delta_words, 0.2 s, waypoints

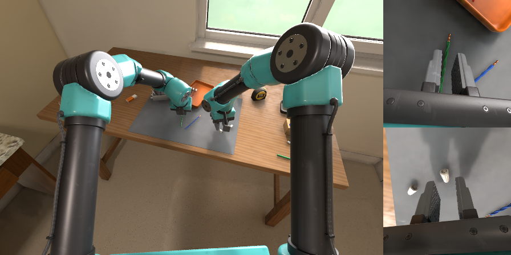R 133 666 594, 0 100 0, -98 0 -22, 26. L -45 658 684, 4 92 38, 99 0 -11, 18. Camera 696, 0 75 66, 100 0 0

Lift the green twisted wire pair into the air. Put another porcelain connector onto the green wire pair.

R left 1 down 14 away 2 tipaway 0 L left 1 down 15 near 1 tipaway 0
